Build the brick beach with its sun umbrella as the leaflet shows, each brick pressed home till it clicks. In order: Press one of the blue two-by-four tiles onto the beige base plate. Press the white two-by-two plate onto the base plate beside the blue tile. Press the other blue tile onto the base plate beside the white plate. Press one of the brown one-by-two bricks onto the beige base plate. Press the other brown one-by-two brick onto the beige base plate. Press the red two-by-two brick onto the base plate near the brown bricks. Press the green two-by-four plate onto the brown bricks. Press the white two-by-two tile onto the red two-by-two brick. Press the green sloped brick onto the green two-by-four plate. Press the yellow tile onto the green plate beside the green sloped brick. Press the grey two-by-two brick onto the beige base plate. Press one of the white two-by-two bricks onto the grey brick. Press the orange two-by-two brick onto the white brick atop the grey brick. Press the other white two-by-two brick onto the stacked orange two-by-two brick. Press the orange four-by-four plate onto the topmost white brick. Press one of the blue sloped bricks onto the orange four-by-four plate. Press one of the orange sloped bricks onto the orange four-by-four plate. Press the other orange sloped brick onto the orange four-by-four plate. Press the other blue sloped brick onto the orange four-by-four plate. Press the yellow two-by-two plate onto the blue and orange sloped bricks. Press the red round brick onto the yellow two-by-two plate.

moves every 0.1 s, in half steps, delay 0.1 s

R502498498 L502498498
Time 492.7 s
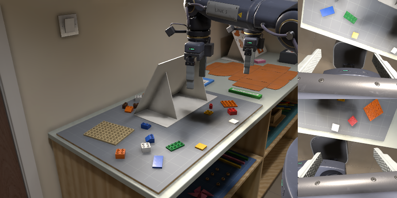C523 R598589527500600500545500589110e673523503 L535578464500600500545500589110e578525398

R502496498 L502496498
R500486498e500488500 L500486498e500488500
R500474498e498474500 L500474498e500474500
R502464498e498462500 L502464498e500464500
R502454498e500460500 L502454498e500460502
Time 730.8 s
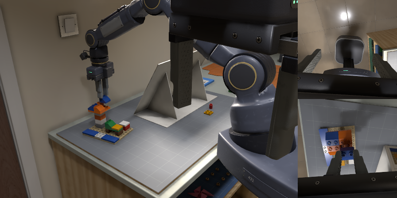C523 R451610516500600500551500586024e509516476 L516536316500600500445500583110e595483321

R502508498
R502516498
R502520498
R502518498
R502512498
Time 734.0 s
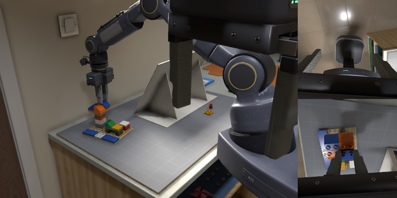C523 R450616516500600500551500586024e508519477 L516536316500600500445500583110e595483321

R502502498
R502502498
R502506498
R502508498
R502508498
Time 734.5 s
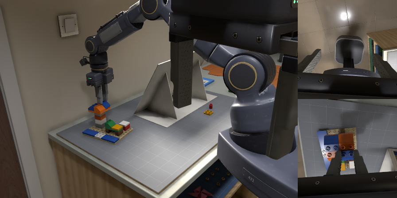C523 R450616516500600500551500586024e507519477 L517536316500600500445500583110e595483321

hold
hold
R502504498500500500510
R502498498500500500507
hold
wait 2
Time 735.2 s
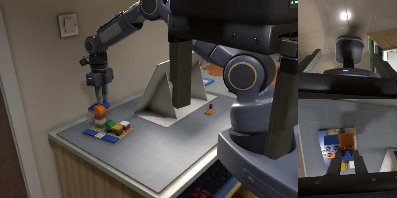C523 R450616516500600500551500586029e507519477 L516536316500600500445500583110e595483321

R502496500
R502490500
R504484500
R506484498
R508488494
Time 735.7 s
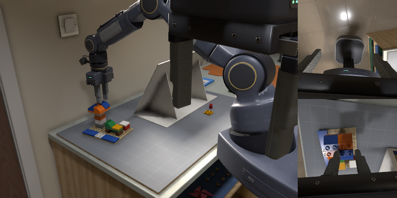C523 R450614516500600500551500586031e508519477 L516536316500600500445500583110e595483321

R508494496
hold
hold
R502498500500500502497
R502500498502500506500
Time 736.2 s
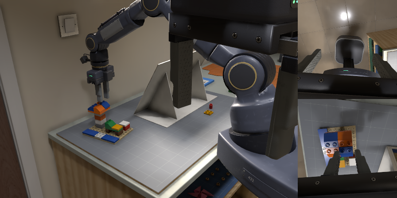C523 R451613515500600500551500586031e509517476 L516536316500600500445500583110e595483321

R502504498506500508500
hold
hold
hold
R504498500500500502484
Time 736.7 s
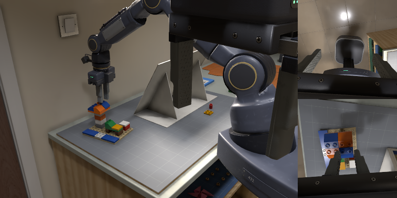C523 R451614515496600502551500586028e510515476 L516536316500600500445500583110e595483321

hold
hold
hold
R502502498
R502508498
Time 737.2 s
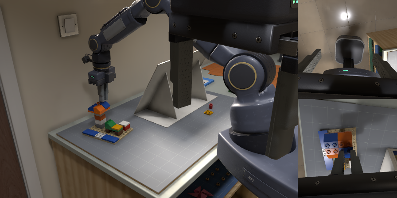C523 R451614515495600502551500586012e510515476 L516536316500600500445500583110e595483321

R502514500
R502518500
R502522498
hold
hold
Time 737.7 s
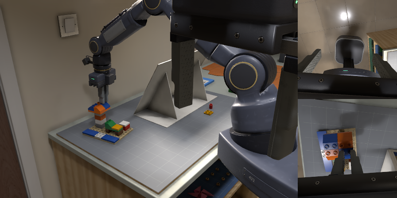C523 R451616515495600503551500586012e509516476 L517536316500600500445500583110e595483321

R502520496
R502524496
hold
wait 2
R500510498
R500496496
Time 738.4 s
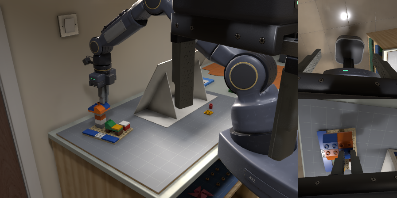C523 R452616515495600503551500586012e509516476 L517536316500600500445500583110e595483321

R502470494e512484499
R510446493500500500534
R537448482
R560468465500502500500
R583486455500504498500
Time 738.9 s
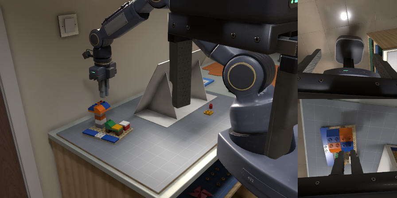C523 R454608513495600502551500586012e514509474 L516536316500600500445500583110e595483321

R601496450500504498500
R611498450498504500500
R615498459498504500500
R612500468498504498500
R606500476498504498500
